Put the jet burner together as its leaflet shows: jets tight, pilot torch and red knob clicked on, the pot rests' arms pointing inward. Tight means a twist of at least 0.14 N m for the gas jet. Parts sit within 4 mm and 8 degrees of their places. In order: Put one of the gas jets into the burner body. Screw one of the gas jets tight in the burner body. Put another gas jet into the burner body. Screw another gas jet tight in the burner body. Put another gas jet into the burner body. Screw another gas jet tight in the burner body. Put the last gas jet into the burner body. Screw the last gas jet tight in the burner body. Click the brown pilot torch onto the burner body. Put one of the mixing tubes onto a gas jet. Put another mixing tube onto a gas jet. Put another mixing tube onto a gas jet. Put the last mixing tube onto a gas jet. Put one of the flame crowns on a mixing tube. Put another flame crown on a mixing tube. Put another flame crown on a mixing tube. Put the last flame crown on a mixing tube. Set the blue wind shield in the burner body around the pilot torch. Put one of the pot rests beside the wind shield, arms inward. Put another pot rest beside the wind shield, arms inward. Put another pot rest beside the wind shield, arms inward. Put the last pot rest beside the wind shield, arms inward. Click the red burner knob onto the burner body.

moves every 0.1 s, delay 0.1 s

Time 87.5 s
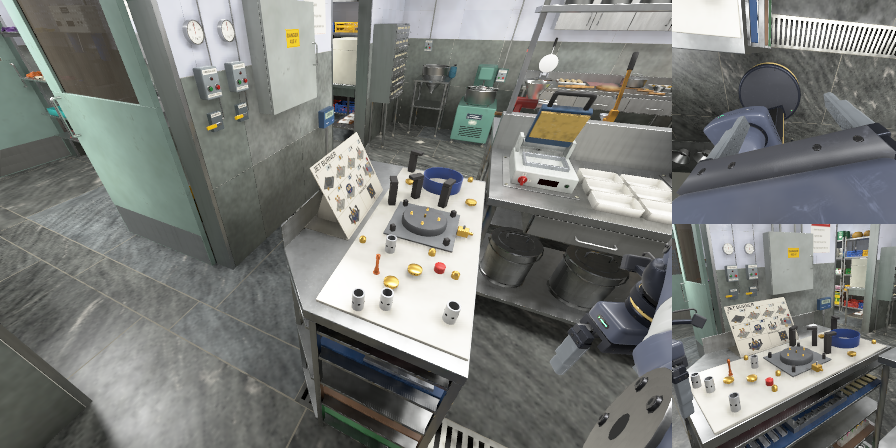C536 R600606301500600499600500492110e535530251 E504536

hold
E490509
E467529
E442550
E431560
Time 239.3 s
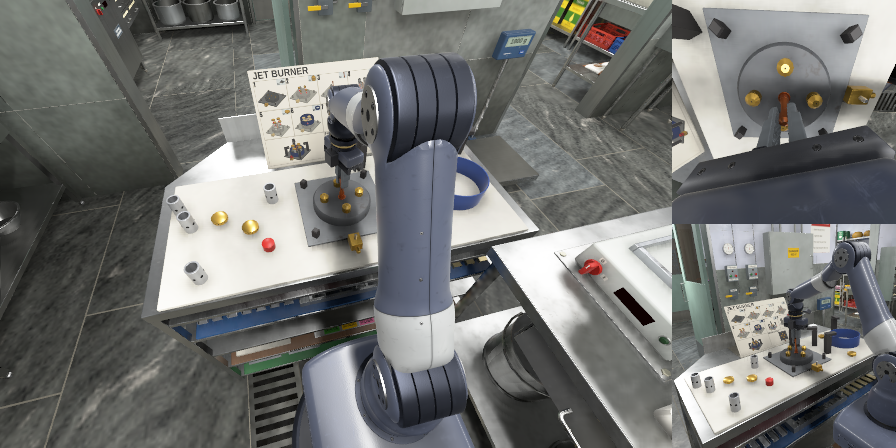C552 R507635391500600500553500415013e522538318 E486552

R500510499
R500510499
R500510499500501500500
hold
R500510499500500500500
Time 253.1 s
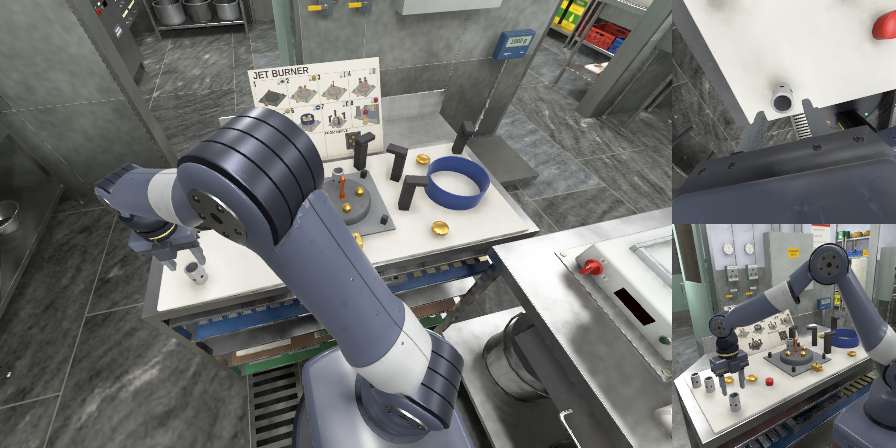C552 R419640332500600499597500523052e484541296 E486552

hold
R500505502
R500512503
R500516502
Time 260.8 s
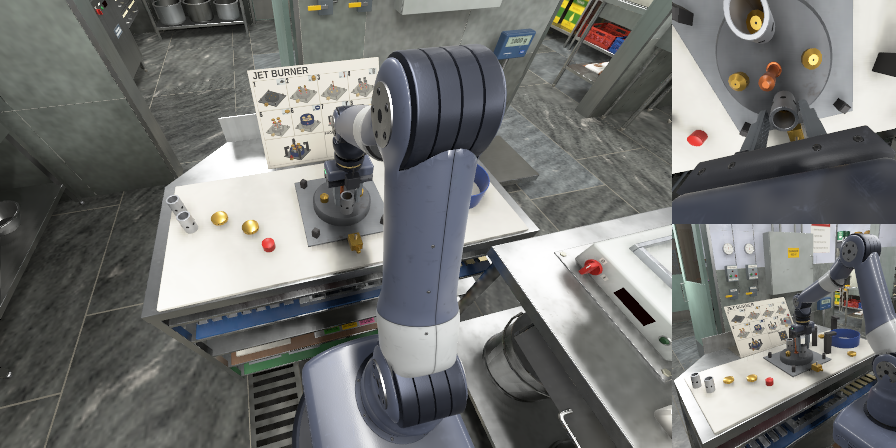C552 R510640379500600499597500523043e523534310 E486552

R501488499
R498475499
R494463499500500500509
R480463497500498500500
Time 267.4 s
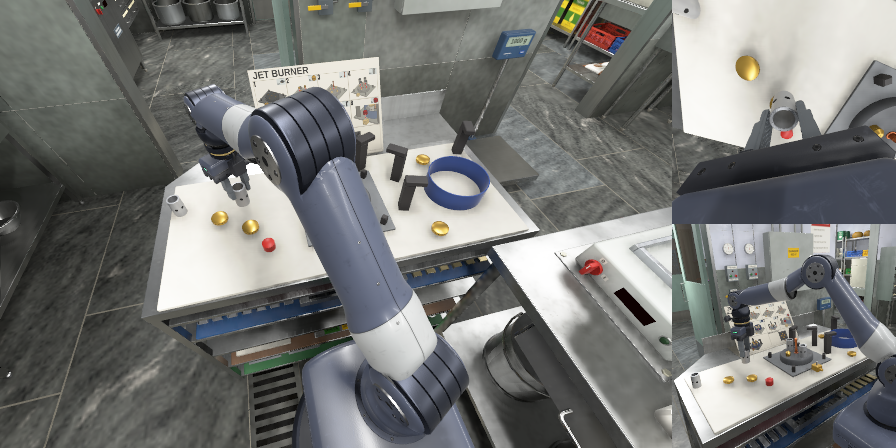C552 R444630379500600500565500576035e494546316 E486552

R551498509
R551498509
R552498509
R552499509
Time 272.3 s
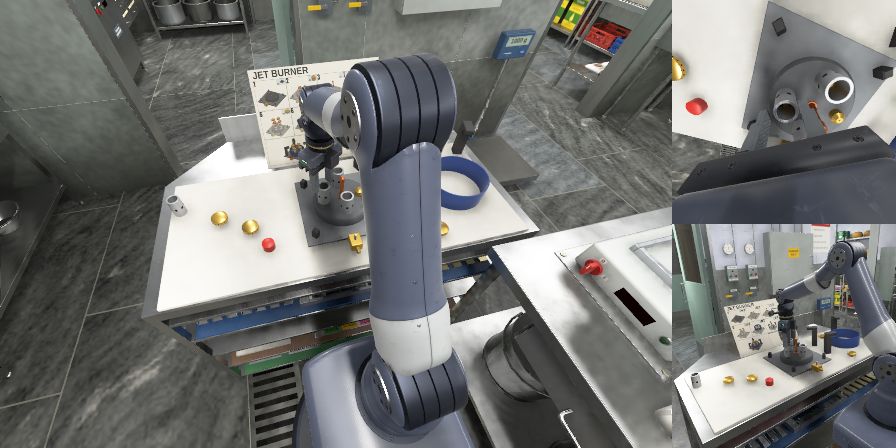C552 R493631388500600500565500576043e516538315 E486552

R451479498502500502500
R445490498502500503500
R444495497502500504500
R443498498503500504500
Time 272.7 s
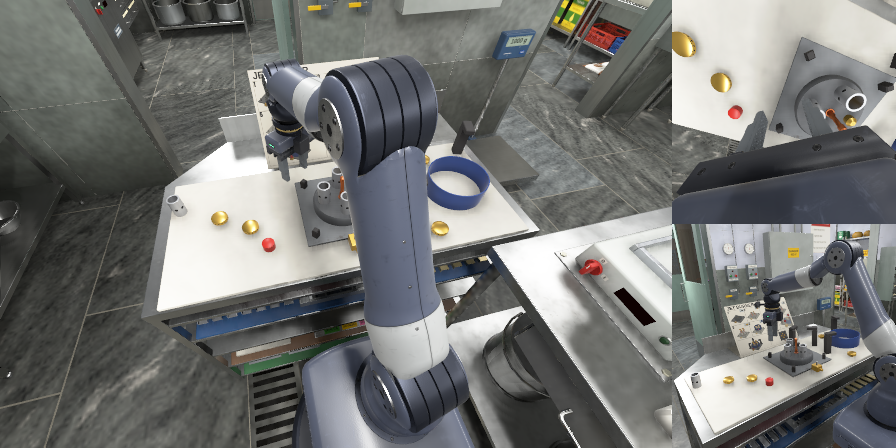C552 R474621388498600502565500576052e510538314 E486552

R444499498504500505500
R444500497504500505500
R444499497503500505500
R445500498503500505500
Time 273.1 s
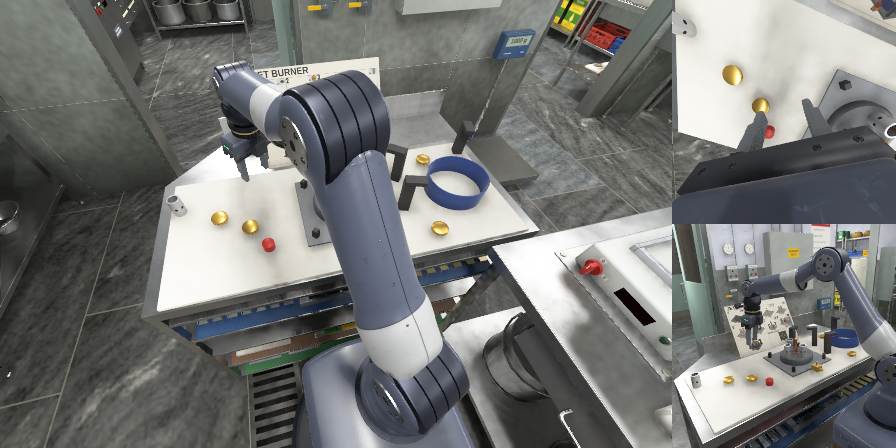C552 R448621388492599508565500576052e500543315 E486552

R444501498504500505500
R445502498504500504500
R446504498503499504500
R445507497503499504500
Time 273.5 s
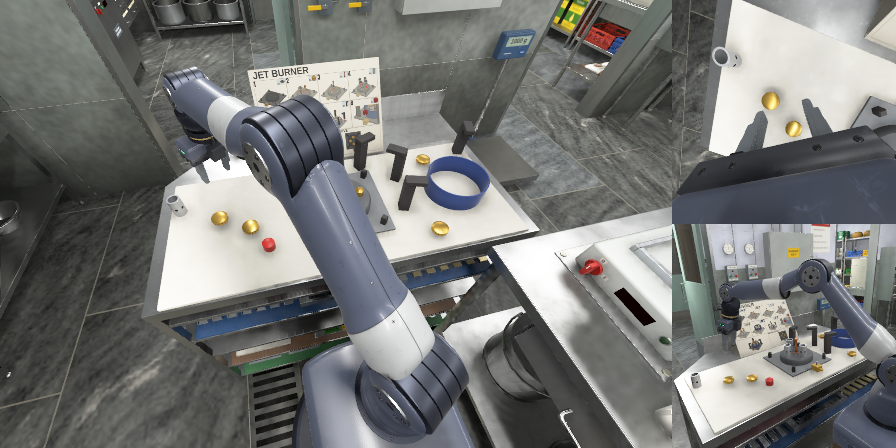C552 R424622387486598513565499576052e488551318 E486552

R446510498503500504500
R448515498503500504500
R454522498502500503500
R465526498
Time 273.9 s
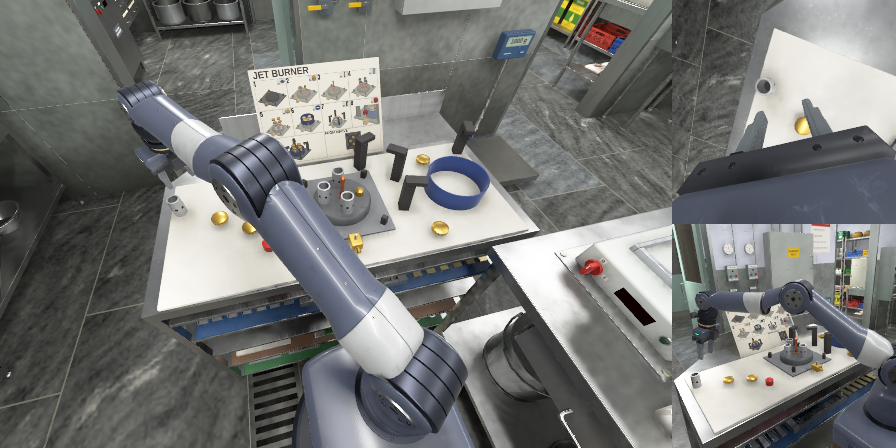C552 R399627387481597516565500576052e473567321 E486552

R477528499501500501500
R489521500
R497512499
R500504499500500501500
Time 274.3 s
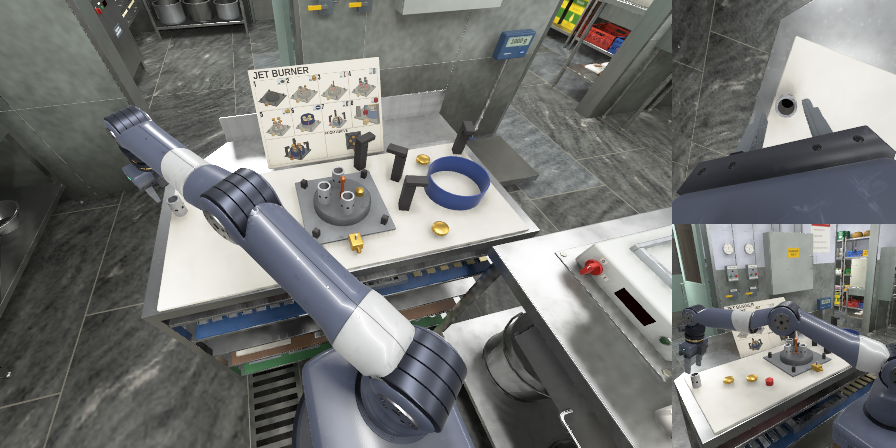C552 R388638387480596518565499576052e466581323 E486552

R501501499
hold
hold
hold
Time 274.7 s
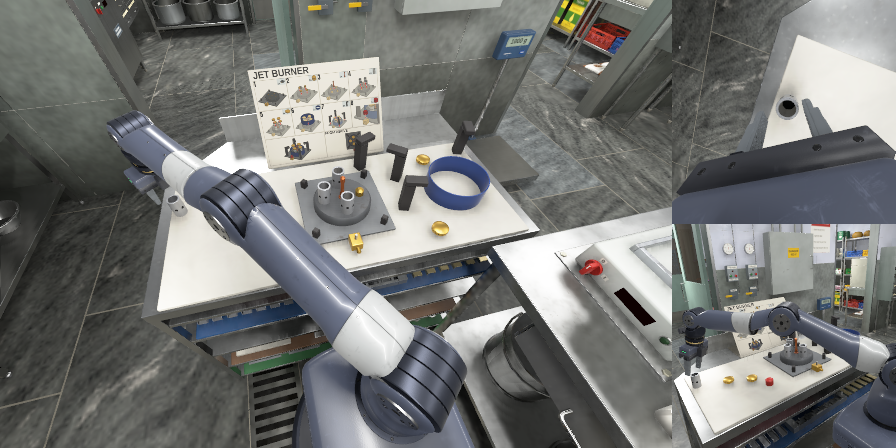C552 R388640387480596518565500576052e465581323 E486552

hold
R502498500
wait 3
R502505500
R502512501
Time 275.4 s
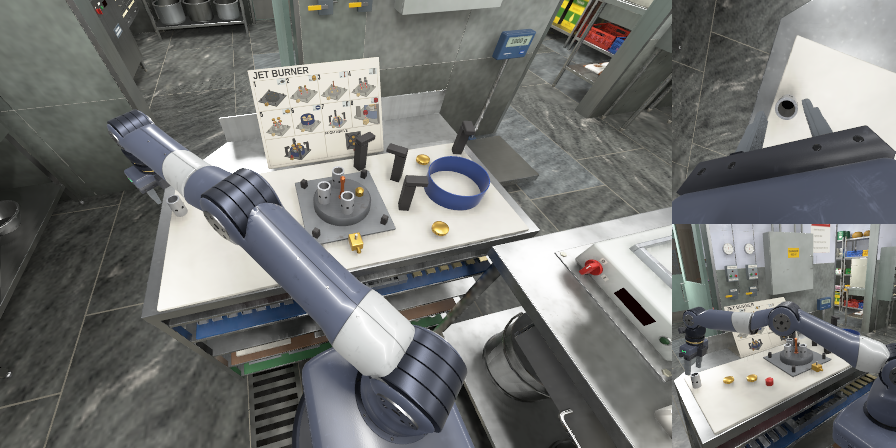C552 R388640387479596518565500576052e466581323 E486552

R502516501
R501516500
R501513499
R501509499
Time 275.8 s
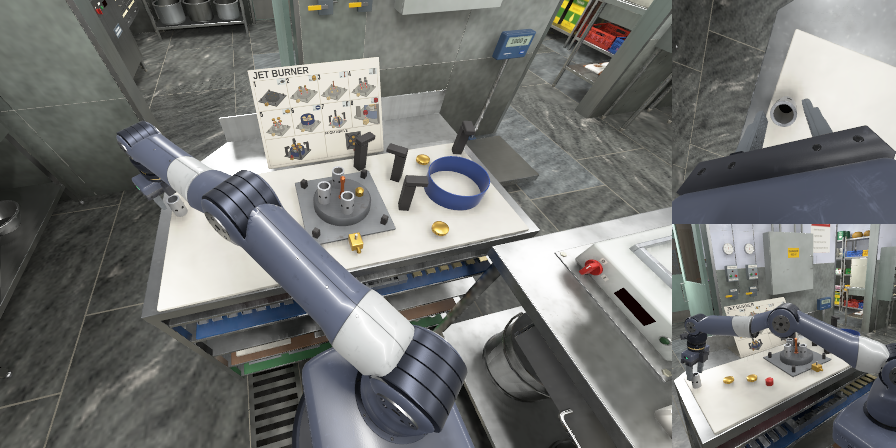C552 R388647387480596517565500576052e465582323 E486552

hold
hold
hold
R501499500500500500460
R501499500500500500460
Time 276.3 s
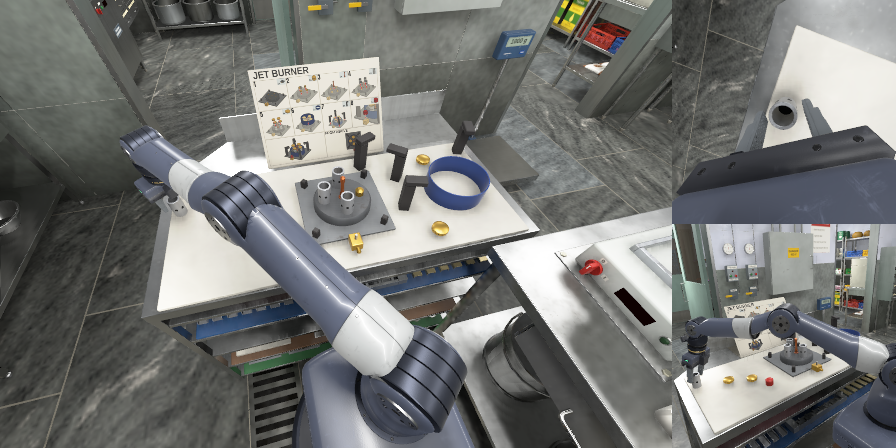C552 R388649387480596518565500576052e465583324 E486552

R501499499500500500460
R502499499500500500462
R502499499
hold
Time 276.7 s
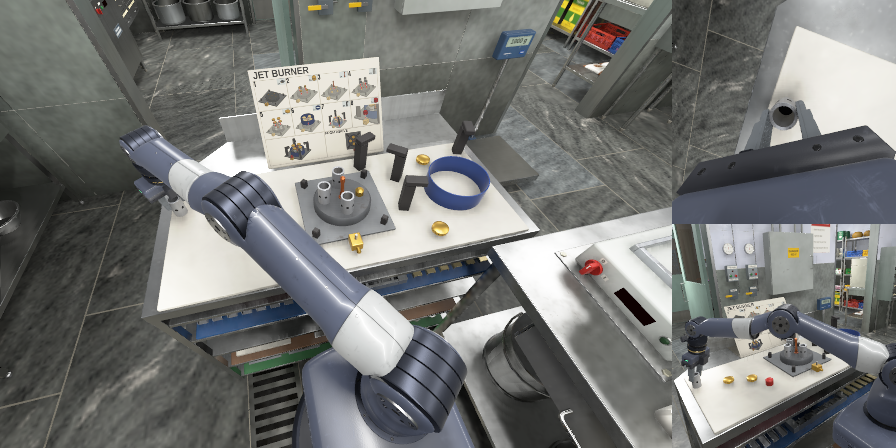C552 R388649388480596518565500576035e465583324 E486552

hold
hold
R502491499
R502482499
R504467500
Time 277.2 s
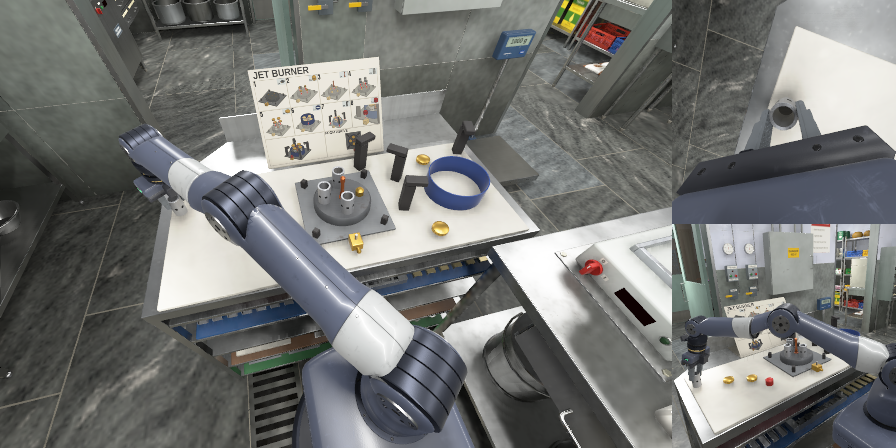C552 R388647387480596517565500576035e465583324 E486552

R508456500
R514449500
R520450500
R527453501
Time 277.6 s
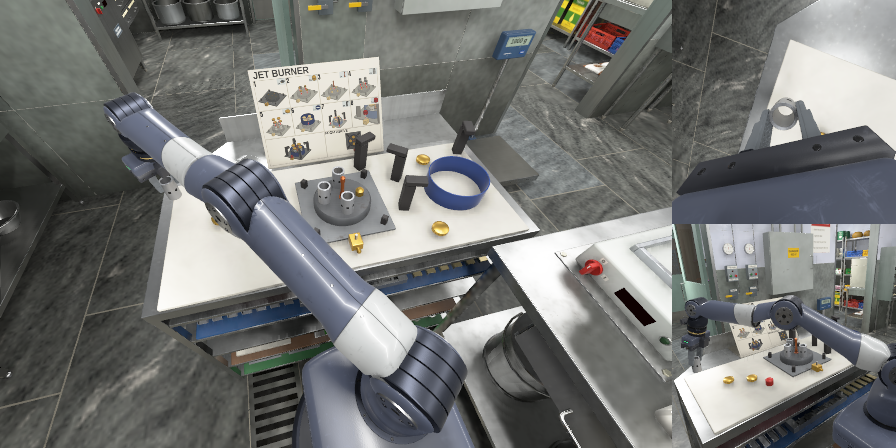C552 R392628388480596517565500576035e468576323 E486552

R534458502
R539465502
R544470502
R547476502
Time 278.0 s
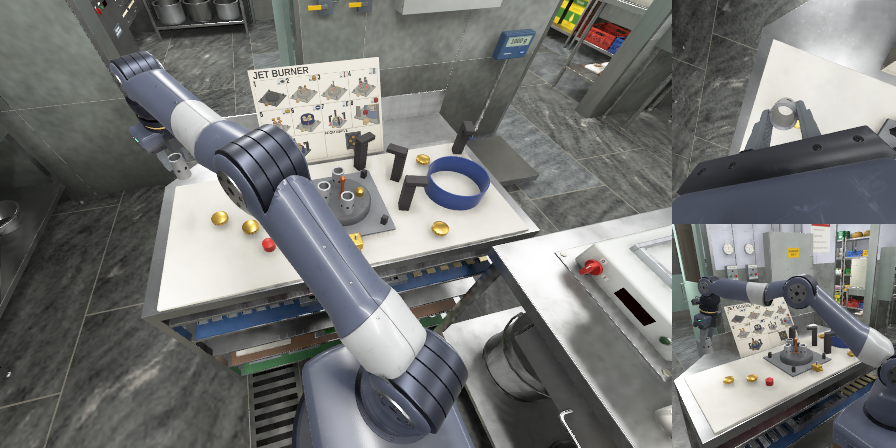C552 R407612388480596517565500576035e478560320 E486552

R550481503
R552486503
R553490503
R553494503
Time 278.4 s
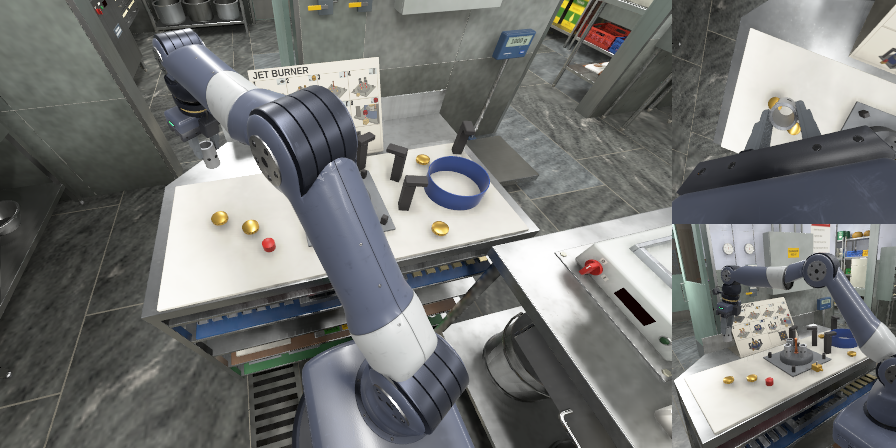C552 R429605390479596517565500576035e493546315 E486552

R552496503
R554497503501500500500
R554498503
R553498502
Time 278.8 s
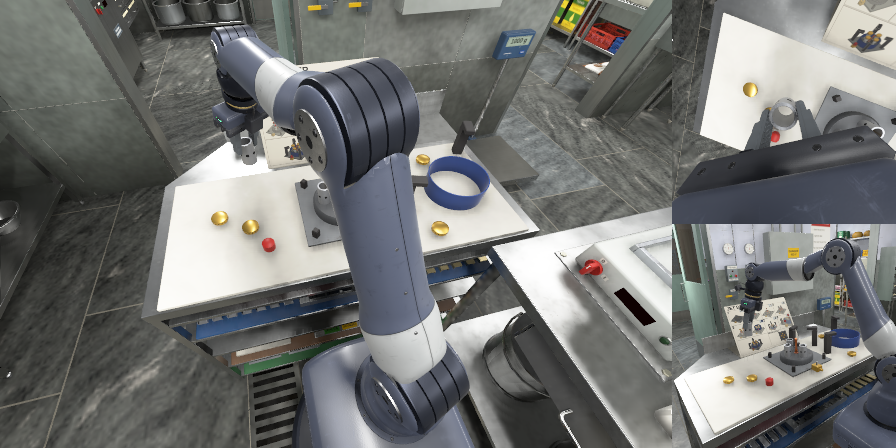C552 R452604391479596518565500576035e506537309 E486552

R554498503
R553498503
R552499503
R552499503
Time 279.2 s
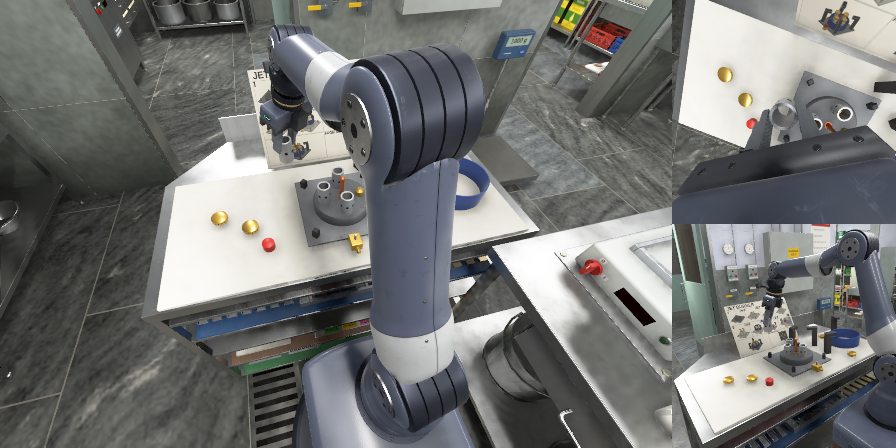C552 R475604392479596518565500576035e516532305 E486552

R553500503
R553503503
R553506503
R550513503
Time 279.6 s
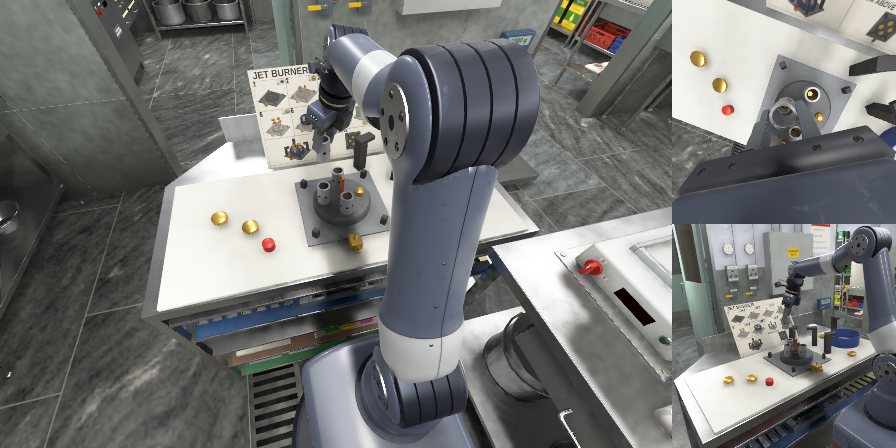C552 R497605393479596518565500576035e524530302 E486552

R548520503
R540529503
R531537502
R519540500
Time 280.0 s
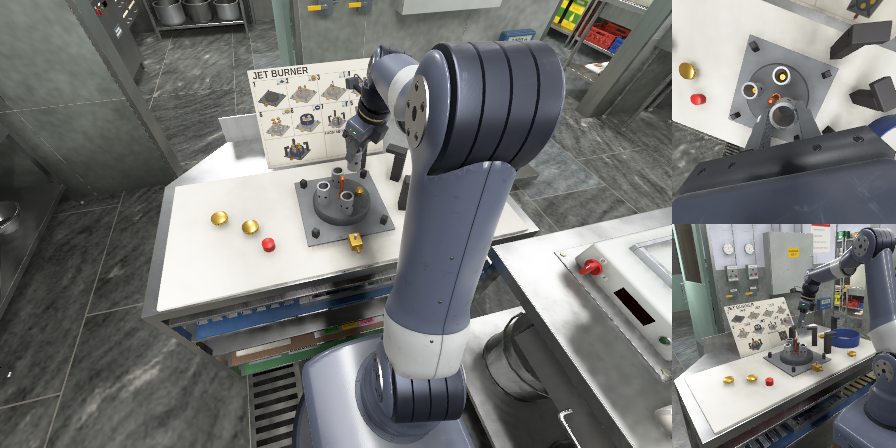C552 R516616394479596517564500576035e530531304 E486552

R510537499
R503526499
R501516499
R500506500
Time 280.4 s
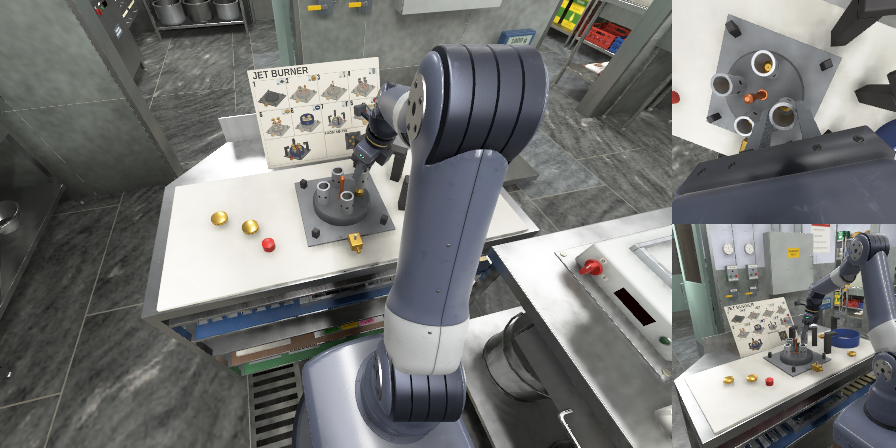C552 R520630394479596517565500576035e531533310 E486552

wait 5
R500499499
hold
hold
R500499499
hold
hold
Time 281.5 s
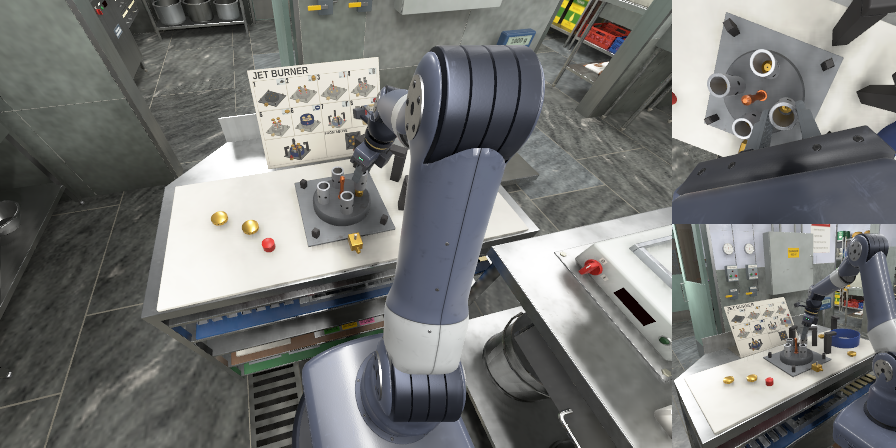C552 R520631395479596517565500576035e531534310 E486552

R500500499
R500501499
R500503499
R500504499
R500505499
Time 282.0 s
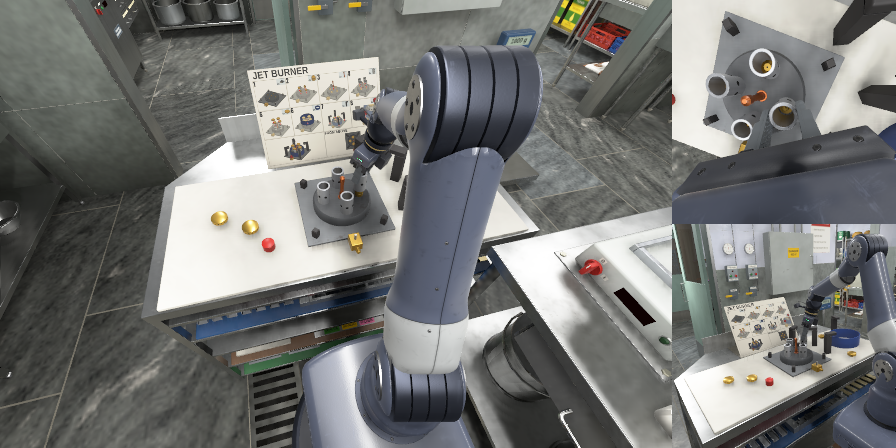C552 R520633394479596517565500576035e531534311 E486552

R501505499
R501504499
R501504499
R500504499
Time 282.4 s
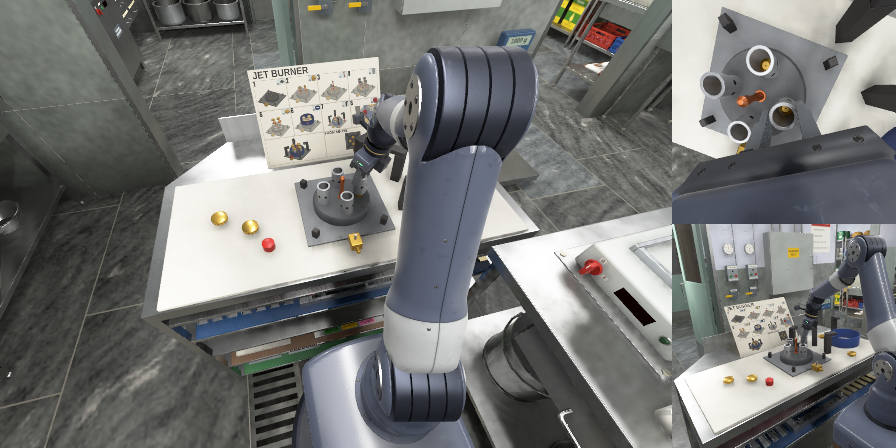C552 R520635394479596517564500576035e531534312 E486552

R500504500
R500504500
R501504499
R501505499
